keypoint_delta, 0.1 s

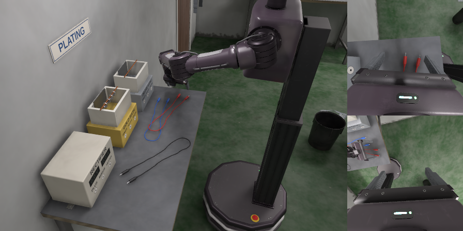R 134 479 1591, 0 100 0, 32 0 95, 110. L 17 851 1355, 22 85 48, 92 -3 -39, 110. Base. Camera 925, -1 62 78, 100 1 0

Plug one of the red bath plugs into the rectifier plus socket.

R500500500500500499500500499 L502500506495507494496500498 B500500500
